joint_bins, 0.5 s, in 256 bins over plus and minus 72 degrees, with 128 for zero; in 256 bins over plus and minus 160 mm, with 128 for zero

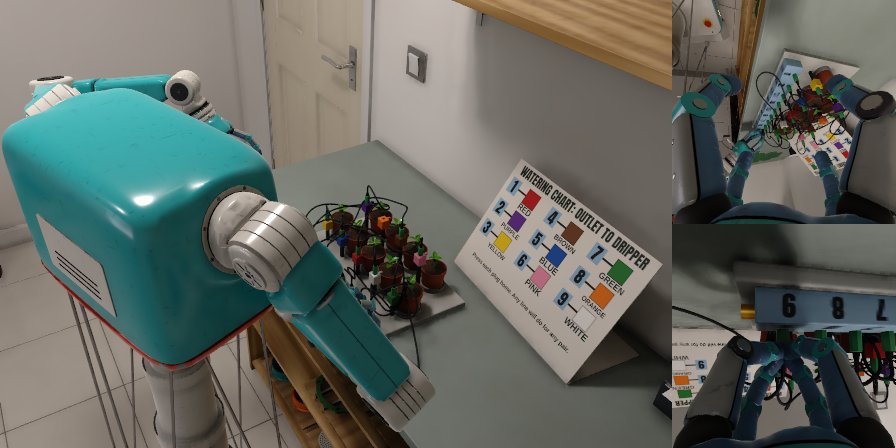R joints 17 34 -73 119 -29 -89 46, 357 -180 68, 80 -14 -59, 53 62 58, 0, tips 0 -6 119, 5 0 118, 0 8 121, -10 0 121. L joints 27 71 -31 124 84 -64 -87, 395 254 238, 22 -49 -84, 74 65 -18, 99, tips 0 56 123, 56 0 123, 0 -56 123, -56 0 124. Torso joints 586. Base. Camera -406 -787 1003, 60 54 -59, 67 -74 0

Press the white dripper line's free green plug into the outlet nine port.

128 128 128 128 128 128 128 38 128 111 138 152 128 143 128 155 145 102 128 145 128 128 128 128 128 128 128 201 128 128 128 128 128 128 128 128 128 128 128 128 128 128 128 128
